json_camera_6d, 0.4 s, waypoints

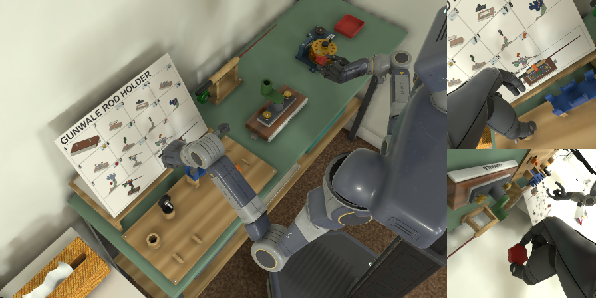R 340 -292 1451, -77 -53 36, -62 76 -19, 19, tips 15 23 124, 15 69 125, 6 45 63, -10 43 56, -22 42 51. L -119 47 1268, 0 54 84, 77 53 -34, 56, tips 15 -11 124, 23 -82 126, 6 -82 125, -10 -41 66, -21 -39 59. Base. Camera 1252, 0 -55 -83
{"right": {"position": [0.340, -0.292, 1.451], "rotation": [0.170, 0.367, 0.915, -0.620, 0.761, -0.190], "gripper": 0.019, "thumb": [0.015, 0.023, 0.124], "index": [0.015, 0.069, 0.125], "middle": [0.006, 0.045, 0.063], "ring": [-0.010, 0.043, 0.056], "little": [-0.022, 0.042, 0.051]}, "left": {"position": [-0.119, 0.047, 1.268], "rotation": [0.632, -0.651, 0.419, 0.775, 0.530, -0.345], "gripper": 0.056, "thumb": [0.015, -0.011, 0.124], "index": [0.023, -0.082, 0.126], "middle": [0.006, -0.082, 0.125], "ring": [-0.010, -0.041, 0.066], "little": [-0.021, -0.039, 0.059]}, "base": [0.000, 0.000, 0.000]}

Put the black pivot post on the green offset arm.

{"right": {"position": [0.340, -0.291, 1.451], "rotation": [0.169, 0.367, 0.914, -0.620, 0.761, -0.191], "gripper": 0.003, "thumb": [0.018, 0.052, 0.114], "index": [0.019, 0.041, 0.115], "middle": [0.006, 0.045, 0.063], "ring": [-0.011, 0.044, 0.056], "little": [-0.022, 0.042, 0.051]}, "left": {"position": [-0.174, 0.118, 1.241], "rotation": [0.626, -0.650, 0.431, 0.780, 0.524, -0.342], "gripper": 0.056, "thumb": [0.015, -0.010, 0.124], "index": [0.023, -0.083, 0.126], "middle": [0.006, -0.082, 0.125], "ring": [-0.010, -0.041, 0.066], "little": [-0.021, -0.039, 0.059]}, "base": [0.000, 0.000, 0.000]}
